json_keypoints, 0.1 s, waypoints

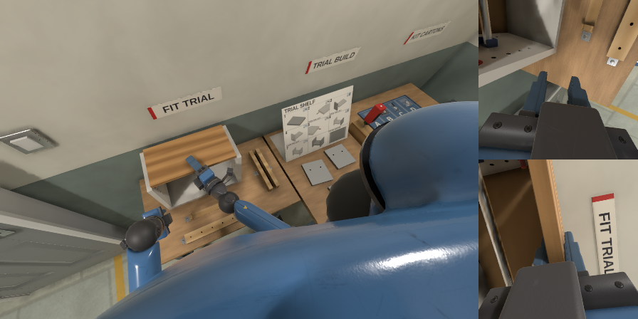R 492 5 263, 94 34 0, 0 0 100, 20. L 348 171 183, 42 -1 -91, -91 -1 -42, 34. Base. Camera 92 -26 891, 46 -20 -87, -40 -92 0
{"right": {"points": [379.1, -35.5, 262.7, 491.9, 5.5, 242.8, 491.9, 5.5, 283.1]}, "left": {"points": [297.7, 171.5, 291.6, 324.1, 170.6, 171.5, 372.8, 170.9, 194.2]}, "base": [0.0, 0.0, 0.000]}

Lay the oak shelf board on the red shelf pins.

{"right": {"points": [378.2, -36.1, 240.6, 491.2, 4.4, 231.7, 491.0, 4.4, 251.7]}, "left": {"points": [297.7, 170.7, 292.0, 323.5, 170.7, 171.8, 372.4, 170.8, 194.3]}, "base": [0.0, 0.2, 0.001]}
